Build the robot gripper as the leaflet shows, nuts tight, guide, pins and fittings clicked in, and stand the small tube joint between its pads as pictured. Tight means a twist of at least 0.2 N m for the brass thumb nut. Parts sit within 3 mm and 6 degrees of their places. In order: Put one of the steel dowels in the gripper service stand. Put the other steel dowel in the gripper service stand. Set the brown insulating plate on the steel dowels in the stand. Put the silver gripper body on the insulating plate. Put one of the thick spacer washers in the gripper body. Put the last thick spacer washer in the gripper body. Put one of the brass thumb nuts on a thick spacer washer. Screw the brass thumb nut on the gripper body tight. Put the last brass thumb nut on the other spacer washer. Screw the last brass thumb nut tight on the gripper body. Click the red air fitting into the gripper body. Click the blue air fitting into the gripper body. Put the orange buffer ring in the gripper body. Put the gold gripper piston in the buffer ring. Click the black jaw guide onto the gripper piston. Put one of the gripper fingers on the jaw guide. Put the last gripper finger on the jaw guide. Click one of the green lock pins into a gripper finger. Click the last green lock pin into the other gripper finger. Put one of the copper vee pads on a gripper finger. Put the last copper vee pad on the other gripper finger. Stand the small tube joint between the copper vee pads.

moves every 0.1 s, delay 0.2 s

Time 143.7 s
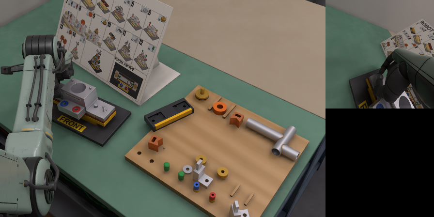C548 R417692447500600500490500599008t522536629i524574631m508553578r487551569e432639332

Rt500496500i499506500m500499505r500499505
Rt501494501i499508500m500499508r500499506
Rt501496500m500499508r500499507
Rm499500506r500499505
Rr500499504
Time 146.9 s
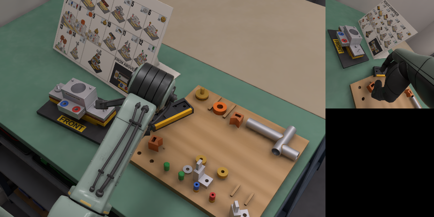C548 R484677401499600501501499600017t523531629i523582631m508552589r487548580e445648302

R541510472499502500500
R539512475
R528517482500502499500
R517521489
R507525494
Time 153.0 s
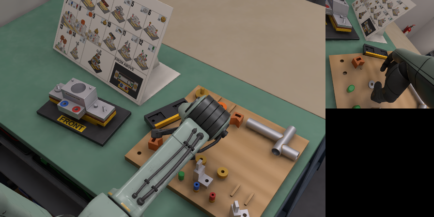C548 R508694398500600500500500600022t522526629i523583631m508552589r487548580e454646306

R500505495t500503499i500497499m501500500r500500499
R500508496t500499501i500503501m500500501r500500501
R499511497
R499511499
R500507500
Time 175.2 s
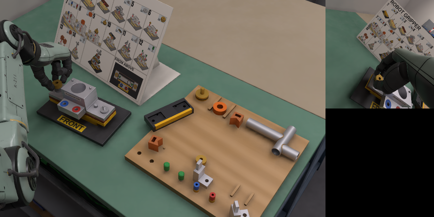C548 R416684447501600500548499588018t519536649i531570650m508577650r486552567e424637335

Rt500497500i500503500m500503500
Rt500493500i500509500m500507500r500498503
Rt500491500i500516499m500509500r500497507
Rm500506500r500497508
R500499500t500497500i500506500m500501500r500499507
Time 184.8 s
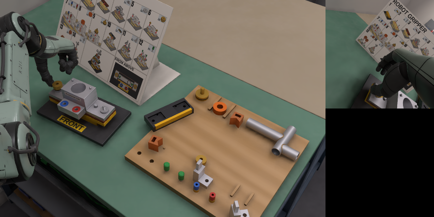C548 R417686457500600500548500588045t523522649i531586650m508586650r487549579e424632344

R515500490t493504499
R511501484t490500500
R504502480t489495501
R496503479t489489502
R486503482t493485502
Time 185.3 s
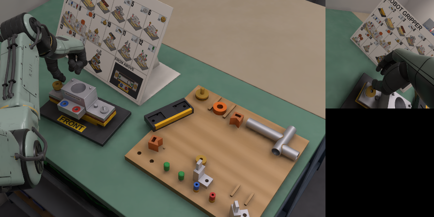C548 R424685455500600501549500587029t523538647i531586650m508586650r487549579e427633341

R479503489t499484502
R480502494t504488501
R488502494t505494501
R496502494t504502500
Rt503505500
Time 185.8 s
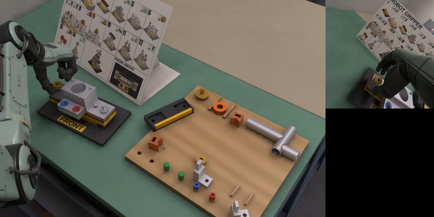C548 R417686448500600500548500588045t515521649i531586650m508586650r487549579e425637336

Rt502506500
hold
hold
hold
R500500499500486500500t501502500i500499500m500498500
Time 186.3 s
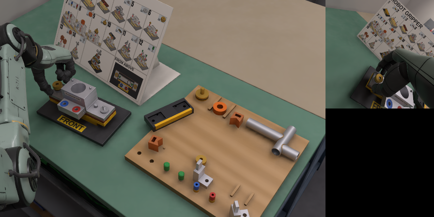C548 R416686447500600500548500588040t519526649i531586650m508586650r487549579e425637335

R500500499500473500500t501501500m500499500
R501500499500469500500t501509498i499496499m500495498r500500499
R500499500501469501500t500501500i500499500m500498500r500500501
R500500500501469501500r500500501
R501500500500470501500t501511498i500495500m499495499r500500499
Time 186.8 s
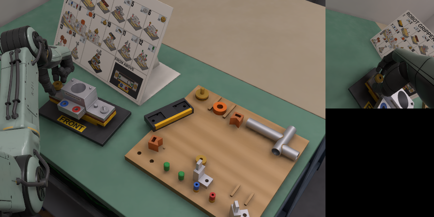C548 R416687447501600500512500599032t520532648i530583649m508582649r487549579e428639332

R501499500500480501500t500501500i500499500m500499500r500499500
Rt500498500i500499500m500501500
Rt499495501r500500501
R500500500500500500500t499498500m500499500
Rt500504500i500496500m500495500
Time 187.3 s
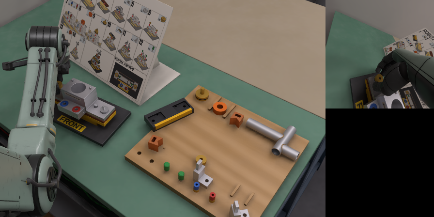C548 R416686447500600500477500597031t520532648i531582650m508581650r487548580e433639333

Rt500505500
Ri500496500m500495500
Rt500499500i500496500m500495500
Ri500496500m500495500
Ri500496500m500501500
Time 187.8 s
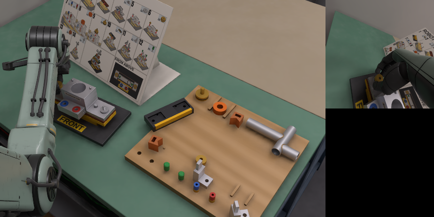C548 R416686447500600500477500597024t520534649i531577650m508576650r487548580e433639333

Ri500496500
Ri500496500
Ri500495500
Rt500503499i500499499m500498499
Rt501517496i498493497m499491497r500500497
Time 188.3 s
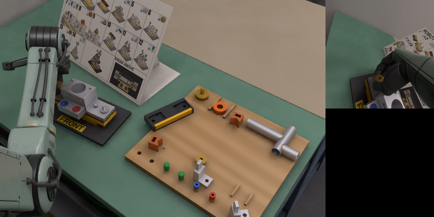C548 R416686447500600500477500597022t520533649i531571650m508577650r487548580e433639333

R500500500t503529491i497487495m499486494r500500496
Rt502524492i498489496m499489495
Rt502524492i498488496m500488495r500500496
hold
Rt502524492r500500497
Rt502525492m499487495r500501497
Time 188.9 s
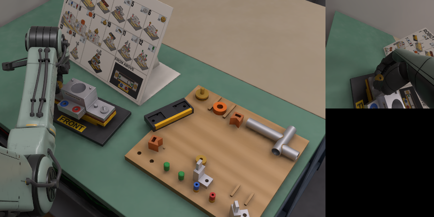C548 R416687447500600500477500597016t520537648i531570649m508574649r487549575e433639333

Rt502526491i498488496r500501497
Rt502527490i498487495r500501497
R500500500500510500500t502530488i497486494m500485493r500501497
R500500501500523500500t502533487i497485494m500484493
R501500501500529500500m499483492r500501498
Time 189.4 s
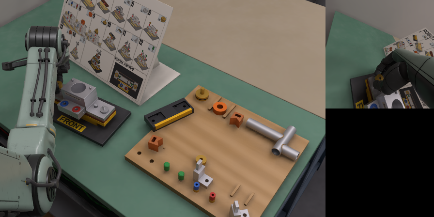C548 R416687447500600500477500597016t520537648i531569649m507574649r487550570e433639333

R501499500500530500500r500501499
R501500500500531499500
R501500500500532499500
R502499499500523500500
R502499499500510500500
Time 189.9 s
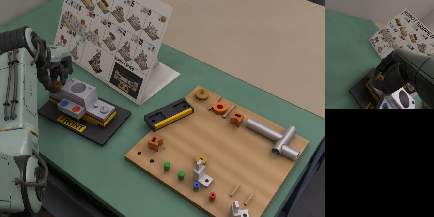C548 R416687447500600500528500596014t520538648i531568649m507574650r486551568e427639332

hold
hold
Rt501523492i498490496m500487495
Rt500507498i499497499m500496499
Rt500499500i500501500m500501500
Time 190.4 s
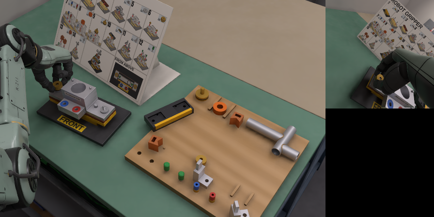C548 R416687447500600501548499588014t520538648i531568649m507575650r486551568e425637334

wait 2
Rt499500500i500500499m500501500
R500500499t499498500i500502500m500503500
Rt499494500i500510500m500507500r500499504
Rt499493500i500512500m500505500r500499506
Rt499497500i499509500m501502500r500499506
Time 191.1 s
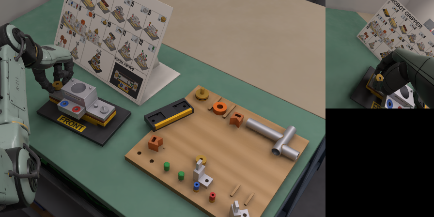C548 R416686447500600501548499588021t520534648i531572649m507578650r486551568e425637334

R500500500500497500500i499502501r500499506
R500500500500485500500t500502501r500499506
R500500500500474500500t500501500i500499500r500499505
R500500500500469500500
R500500499500469500500
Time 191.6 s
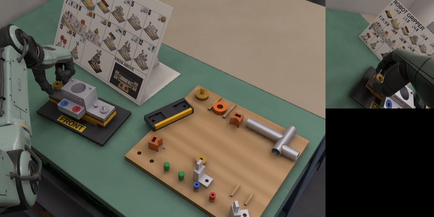C548 R416687447500600500539500592033t519530649i530582650m508582650r487549577e426638333

R500500500500469501500
R500499500500471501500
R500499500500481501500
hold
R500500500
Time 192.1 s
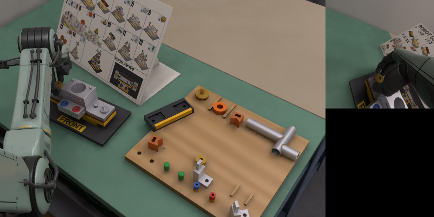C548 R416687447501600500483500599032t519530648i531582650m508582650r487549580e432639333

Ri500499500m500498500
Rt500504500i500496500m500495500
Ri500496500m500495500
Rt500504500i500496500m500495500
Rt500503500i500496500m500495500
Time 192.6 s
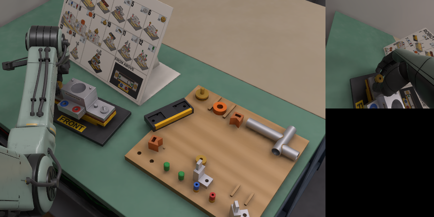C548 R416687447500600500477500597030t519531648i531580650m508580650r487549580e433639333

Rt500499500i500496500m500494500
Ri500495500m500500499
Ri500495500
Ri500495500
Ri500495500
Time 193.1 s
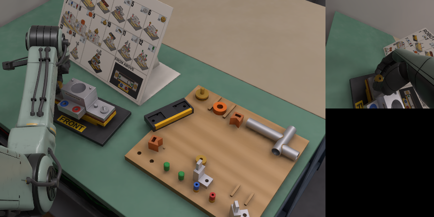C548 R416686447500600500477500597022t519533649i531574650m509575651r487549580e433639333

Rt500505499i500498499m500497499
Rt501515497i499494498m499493498r500500497
Rt502519495i498492497m499491497r500500496
Rt502520494i498491496m499490496
Rt502523492i498489495m500489495r500500497
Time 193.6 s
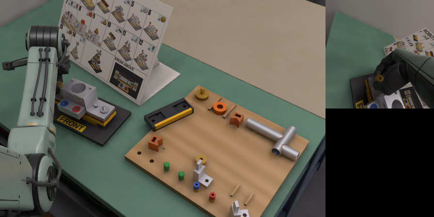C548 R416687447500600500477500597018t520535648i531569650m508575649r487549578e433639333

Rr500500497
Rt502523492i498489496m500487495r500500497
R500499500500501500500r500501497
R500499500500511500500r500501497
R500499501500524500500
R500499501500530500500t503525492i497488496m499486494r500501497
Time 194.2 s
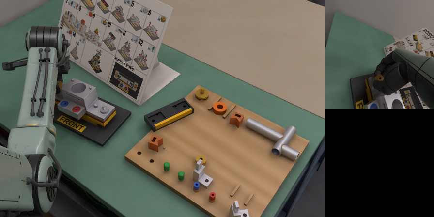C548 R416687447500600500477500597016t520537648i531568649m509575649r487549572e433639333

R500499500500530499500t503529490i497487495m499484493
R501499500500531499500t504533487i496485494m498482492r500501498
R501499500500532500500t505533487r500501498
R501499500500522500500t505529490i497487495m499483493
R501499499500509499500t504523492i498489496m500486494
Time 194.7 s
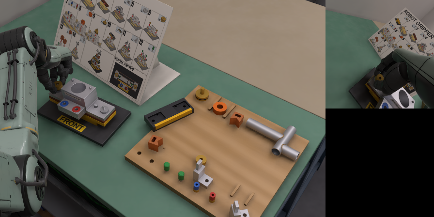C548 R416687447500600500529500596015t518537648i531568649m508575650r487551568e427639332

Rt505525491m500485494
Rt505529489i497487495m499483492
Rt505528490i497487495
Rt502513496i499494498m499492497
Rt500499500i500501500m500500501
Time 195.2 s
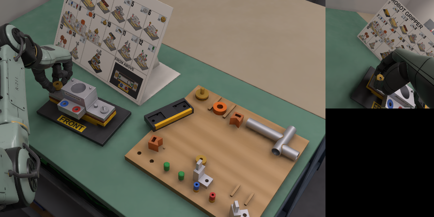C548 R416687447500600501548499588015t518537648i531568649m508575650r487551567e425637334

Rm500501500
Ri500501500
R501500499t501500500m500501499
Rt500499500i499501500m500501500
Rt500495500i499506500m500505500r500499502
Rt501493500i500512499m500506500r500498506
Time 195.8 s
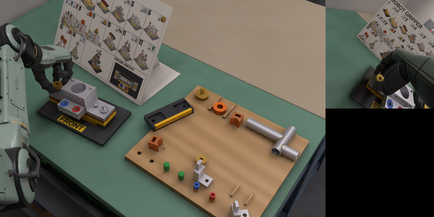C548 R416686447500600500548499588020t518535648i532571650m508578650r487551567e425637334

Rt501496500i499513499m500503500r500497508
Rt501500500i500506500r500498508
R500500500500490500500i500500501r500499506
R500500500500477500500r500500504
R500500499500470500500
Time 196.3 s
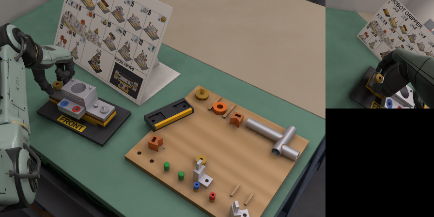C548 R416686447500600500546500589034t519530648i531584650m508582650r487548576e425637334

R500500499500469501500
R500500500500470501500r500500501
R500499501500470501500
R500499501500476501500
R501499500501488501500
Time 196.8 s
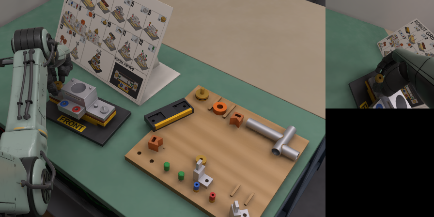C548 R416687447501600500493500600032t519530648i531582650m508582650r487548580e431639332

hold
R500500499500500500500
Rt500502501i500495500m500496500
Rt500504501i500494500m500494500
Rt500504500i500494499m500494499
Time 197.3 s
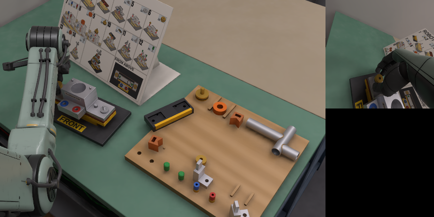C548 R416686447500600501476500597032t519530648i531581650m508582650r487548580e433639333

Rt500506500i500494500m500494500
Rt500506500i500495500m500495500
Rt500500499i500495500m500500499
Ri500494500m500501499
Rt501510498i499497499m500494498
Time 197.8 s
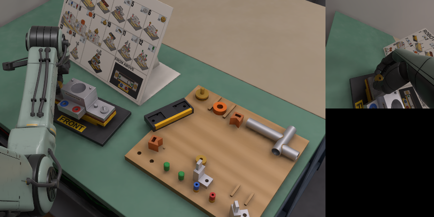C548 R416686447500600500477500597020t519535650i531572650m508575651r487548580e433639333

Rt502524494i498492497m499488496r500500497
Rt503530491i497490495m499485495r500500496
Ri498489495
Rm500486494r500500496
Ri498489496
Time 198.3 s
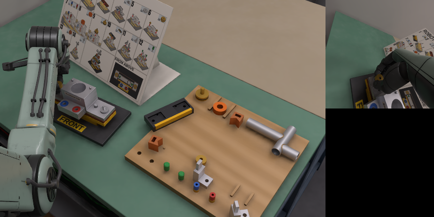C548 R416687447500600500476500597016t519537649i531570650m508575650r487548577e433639333

Rt503529490m500485494r500500497
Rt502528490m499486494r500501497
R500500501500507500500t502527490r500501497
R500500501500520500500r500501497
R500500501500528500500t504532488i497487495m500483493r500501497
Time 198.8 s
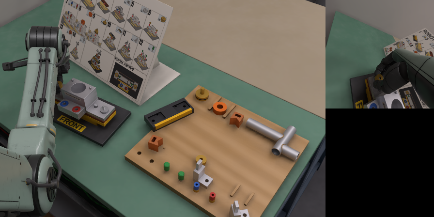C548 R416687447500600500478500598016t519537649i531569649m508574650r487549571e433639333

R501500501500530500500
R501500501500531500500t506527491i498490497m499485494r500501498
R501500501500532500500t507529490i498490496m498483493r500502499
R501500500500527499500t508532488i497488495m498482492
R501500500500515499500t509536486i497487495m499480491
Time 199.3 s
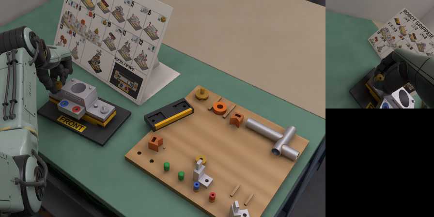C548 R416687447499600500530500595015t516537649i531568649m508575651r487551568e428639332

Rt510537485i497486494m499479490
R503499499i497488495
Rm500478489
Rt503522492i498493497m500486494
Rt500504499i500499499m500497499
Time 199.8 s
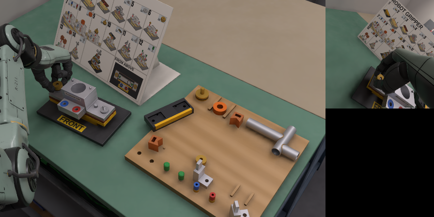C548 R416687447500600501548499588013t519539648i530566649m507576651r487552567e425637334

Rt499500500i501500500m499500500
Rt499500500m500501500
Rt500500499i499500500
Rt500500499i499500499m499501499
Rt499497499i499503499m499504499
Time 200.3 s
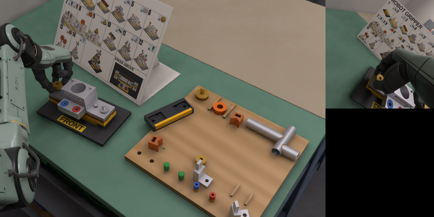C548 R416686447500600501548499588018t519536649i532568649m507577651r487552567e425637335

Rt499494500i500511500m500506500r500498505
Rt500494500i500514500m501505500r500499506
Rt500497500i500511501m501501500r500499506
Rt501500500i500503500r500499506
Ri500499501r500498505
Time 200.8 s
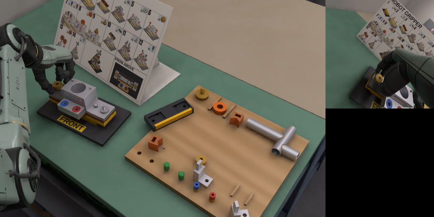C548 R417686447500600500548499588034t519529648i531581649m507583650r487551572e425637335

R499500500500495500500r500498504
R499500499500482500500r500499503
R500500499500472500500
R501500500500470501500
R501500500500469501500
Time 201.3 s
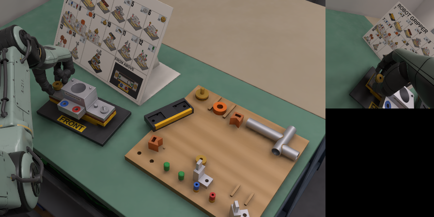C548 R416687447501600500531500595033t520530648i531582650m508582650r487548579e426638333

R500500500500469500500
R500499500500472500500
R500499500500484501500
R501499500500495501500
R500500500
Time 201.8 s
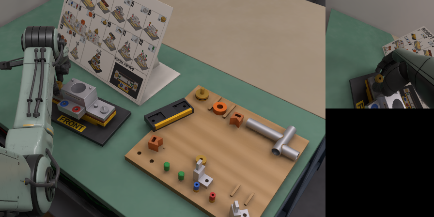C548 R416686447501600500478500598033t520530648i531582650m508582650r487548580e432639333

Rt500501501i500497500m501497500
Rt500504501i500494500m501494500
Rt500505500i500494500
Rt500507500i500494500m500494500
Rt500501500i500494500m500494500
